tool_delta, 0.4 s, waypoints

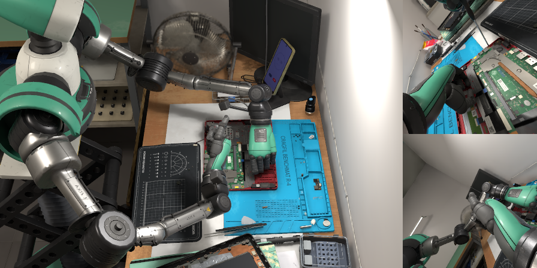R -63 1027 1138, -60 -31 74, 80 -14 59, 0, tips 54 100 77, 23 46 56, 5 45 53, -13 42 46, -29 41 43. L 86 1236 1175, 0 100 1, 3 -1 100, 1, tips 18 -35 106, 18 -59 108, 7 -43 74, -10 -40 65, -21 -39 59. Base. Camera 1246, -4 68 73, 100 6 0

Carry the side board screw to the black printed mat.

R504502500t501500500i500502499m500503499r500502499l500501500 L500501507499501500502t500500500i499497504m500500501r500500500l501501499 B500500500
